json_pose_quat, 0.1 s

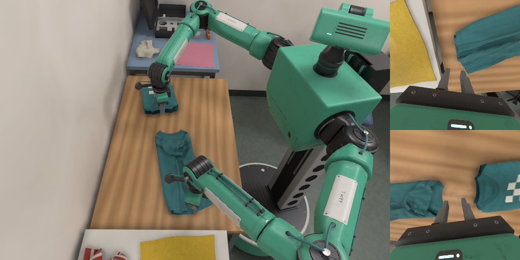R 577 -291 121, 0 0 -100, 5 -100 0, 32. L 539 202 132, 0 1 -100, -51 -86 0, 26. Base. Camera 684 582 999, -20 -62 -76, -97 25 5
{"right": {"position": [0.577, -0.291, 0.121], "rotation": [0.002, -1.000, -0.025, 0.001], "gripper": 0.032}, "left": {"position": [0.539, 0.202, 0.132], "rotation": [0.002, -0.964, 0.265, 0.003], "gripper": 0.026}, "base": [0.000, 0.000, 0.000]}

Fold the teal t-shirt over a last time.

{"right": {"position": [0.604, -0.304, 0.125], "rotation": [0.001, -0.999, -0.033, -0.002], "gripper": 0.036}}
